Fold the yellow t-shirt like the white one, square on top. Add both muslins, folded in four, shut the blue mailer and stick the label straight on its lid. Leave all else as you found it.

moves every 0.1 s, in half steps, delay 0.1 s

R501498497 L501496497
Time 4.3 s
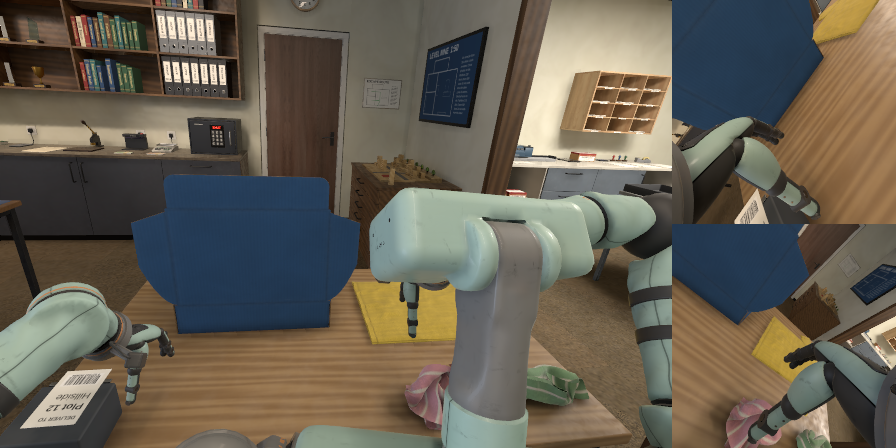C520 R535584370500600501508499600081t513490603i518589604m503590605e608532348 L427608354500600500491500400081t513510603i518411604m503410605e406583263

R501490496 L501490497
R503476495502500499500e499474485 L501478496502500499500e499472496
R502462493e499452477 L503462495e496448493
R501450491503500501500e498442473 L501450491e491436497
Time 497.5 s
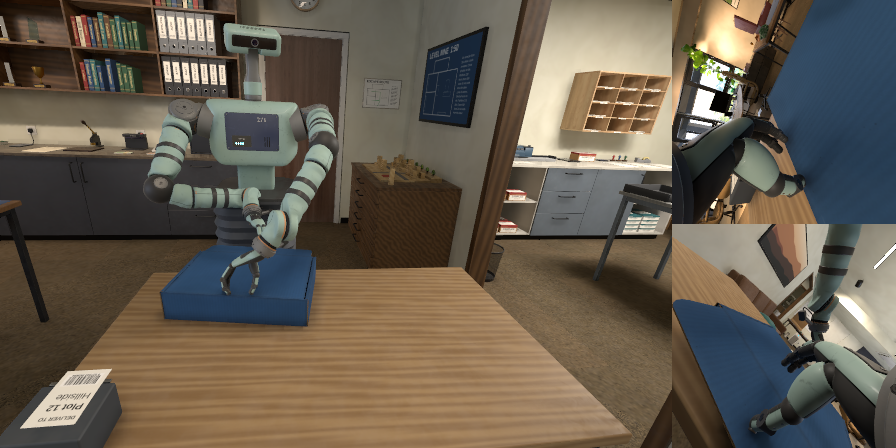C520 R442614498516591463536460416073t515495604i518580605m504580605e362569499 L443616432499595469600503505046t512485604i520423605m504430605e492529494

R501502485500492500500t497505501 L525516487500494500500t502515501i498509501
R501502485497492499500t496506501e502478480 L525516487499494498500t502516500i499509500
R503504484497494499500t496507501 L525516487499494498500t503516500i499508500
R503504484498494501500 L523514488500494500500t504514499i500506500
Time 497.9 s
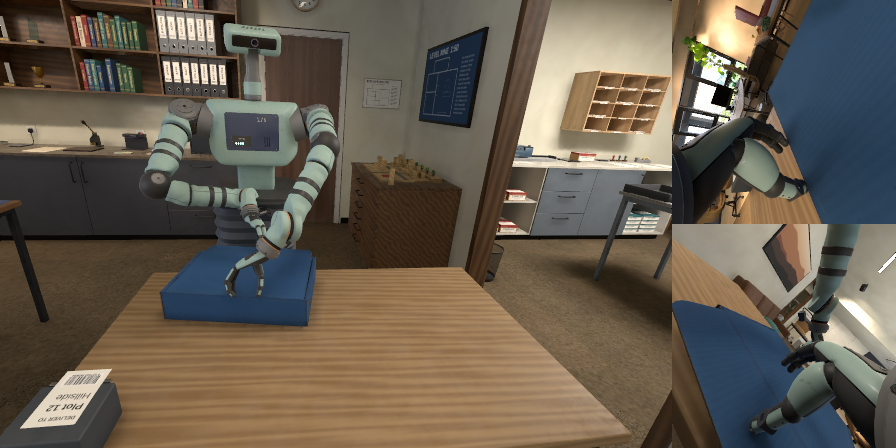C520 R442613496518591464540459418073t514495604i518580605m504580605e362565495 L446616430500595469600503509052t510494605i518429605m504430605e493529495

R501504485498494501500t496508501 L520512491500494500500t503496500i500506500m500501500
Rt498507501 L511510496500496500500t503480499i500506499m500505499
R500504494497498499500t498508501 L509510497t504469497i500512498m500509499
R500504494 Lt504471496m500507499
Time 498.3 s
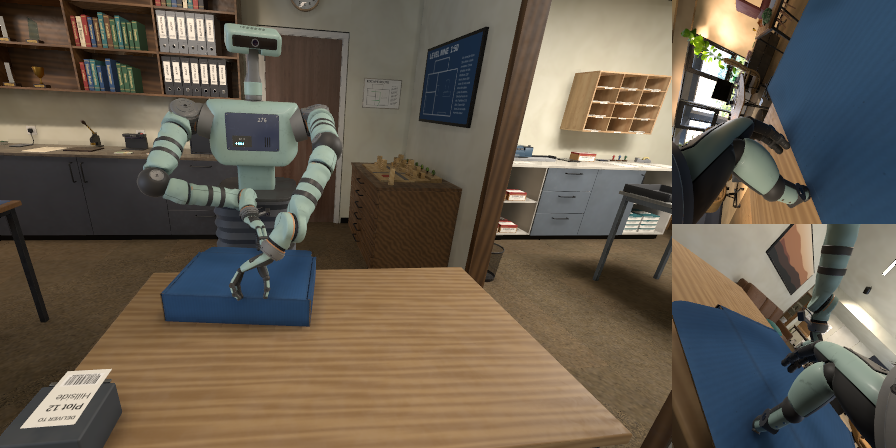C520 R443613495519592465543460419071t512497605i518580605m504580605e362562493 L450617429503595469599501513048t511494604i518436605m504432605e494529495

Rt499507500 Lt503485498i500504500m500502500
Rt500507500 Lt501503501i500497501m500497501
Lt500511502i500493501m500495500
R497498499 L497496503t500512503i500492501m500495501
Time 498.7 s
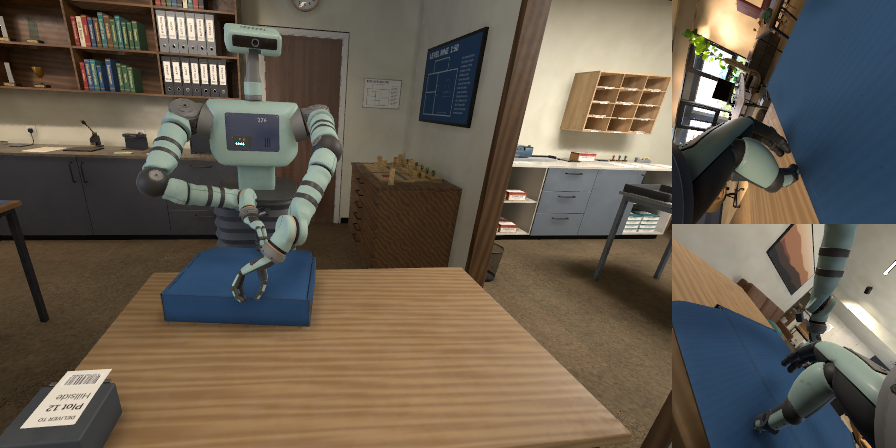C520 R443613494519592465543460419069t512498604i518580605m504580605e362561493 L450618428502595469599502513023t513474602i517441605m504435605e494531495

R497490499 L490492501500502500500t500516502i501489501m500492500
R500490500498494501500t500504501 L483488499500506500500t501521502i501485501m500488501
R501494502500484506500 L482488497499506498500t501520500i501485500m500488500
R502498506501476510500t500500501e509454470 L482488497499506498500
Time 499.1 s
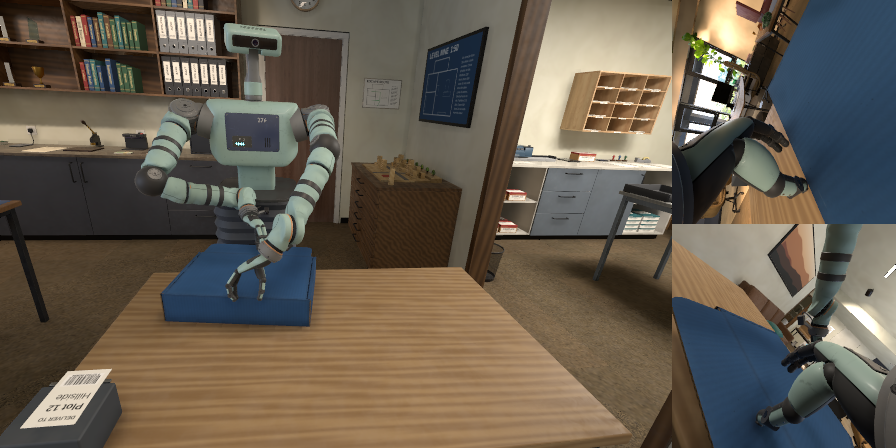C520 R443612494519592465546460421065t512503605i518580605m504580605e361560492 L447617428501595469599502510054t512492605i518427606m504425605e492531495

R503498509501470510500t501496500 L481486500501506497500
R502498512502468512500t501495499 L483488499
R500500513503468514500t501495499e518442471 L487494498500502500500
R500500513503468514500e520438472 L491498497
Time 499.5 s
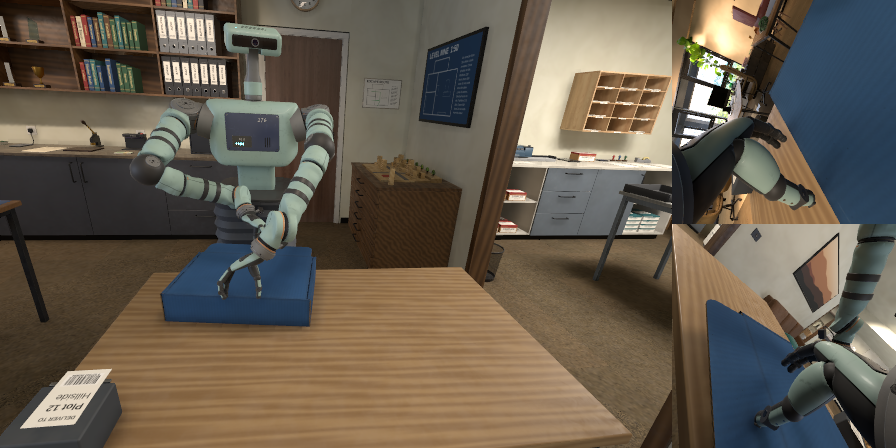C520 R443612496518594470566466433067t513501605i518580605m504580605e363550486 L444615427501595469600501507070t513502604i518419605m504419605e488530494

R502500512502468512500e520442477 L492500496
R502500512502468512500 L493500498
R500500513503468514500 L493498498
R498500513503468514500 L491498497
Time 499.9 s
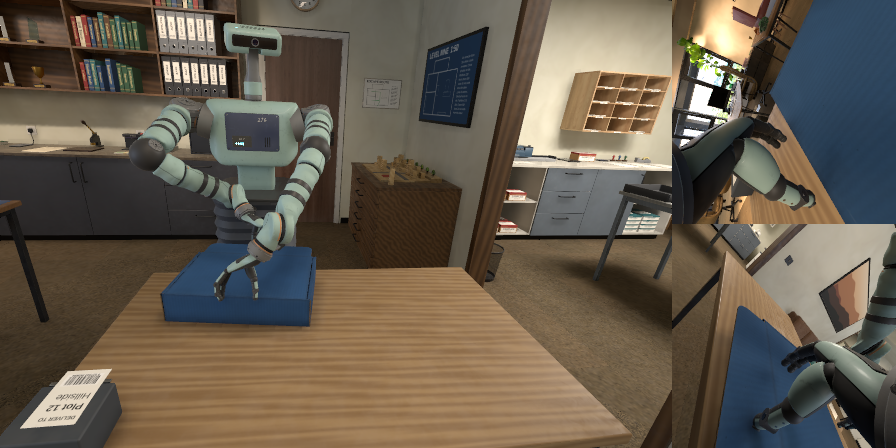C520 R443613498516596475584474452069t513498604i518580605m504580605e368538481 L442616425501595469600501506070t513502604i518419605m504419605e485532495

R499502515503468514500e526450489 L491498497
R497502516503466514500e531448492 L494502500
R497502516503468514500e530452494 L497508503
R497502516503468514500e528456497 L499510504
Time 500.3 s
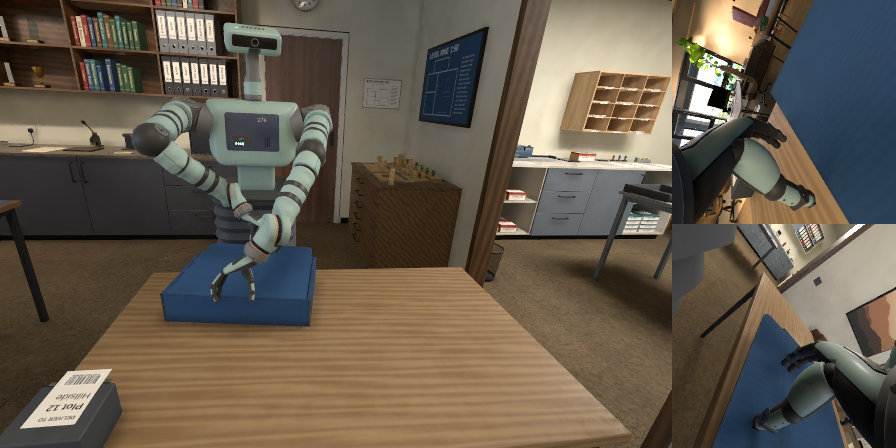C520 R442614501511597480595484474070t513498604i518580605m504580605e373528478 L440617424501595469600501506070t513502604i518419605m504419605e482535495

R497502516504468513500e527460499 L499510504
R497502516504470513500e528464501 L502510506
R494502515502472512500e526468502 L500510506
R494502513501474510500e522474503 L498510507
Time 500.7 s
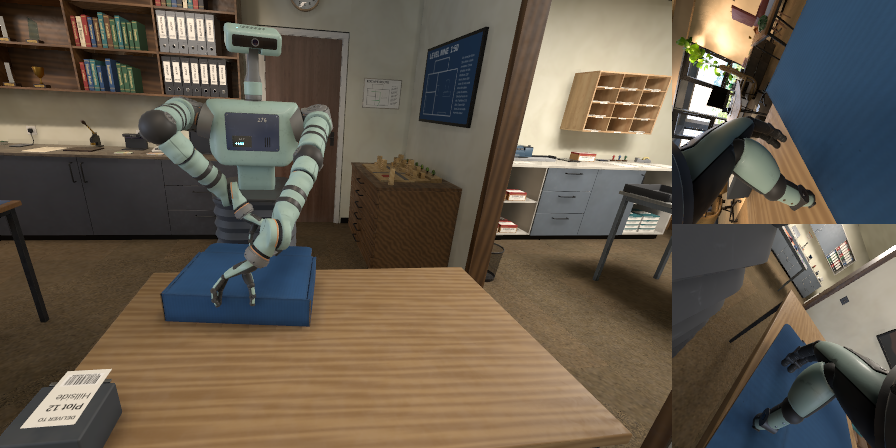C520 R441615504505599484600494497070t513498604i518580605m504580605e379519478 L440620424501595469600501506070t513502604i518419605m504419605e480539497

R495502510503478508500e520478504 L500510506
R496500508502486506500e516484503 L502506506
hold
hold
